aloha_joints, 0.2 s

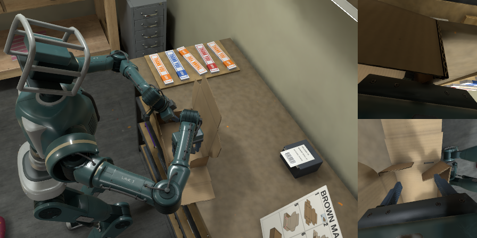R joints 89 46 -85 104 90 -94 -31, 451 -191 900, 1 1 -100, -100 0 -1, 84. L joints 68 22 -79 107 38 -92 73, 497 29 843, 55 -2 -84, 9 99 4, 14. Torso joints 311. Base. Camera 89 -892 2039, 27 58 -77, 93 -36 5
[1.183, 0.377, -1.374, 1.868, 0.669, -1.600, 1.273, 0.12, 1.549, 0.801, -1.479, 1.824, 1.578, -1.640, -0.545, 0.76, 0.311, 0.000, 0.000, 0.000]

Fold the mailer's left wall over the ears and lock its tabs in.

[1.155, 0.384, -1.415, 1.854, 0.601, -1.569, 1.295, 0.11, 1.542, 0.798, -1.483, 1.818, 1.568, -1.630, -0.548, 0.76, 0.310, 0.000, 0.000, 0.000]
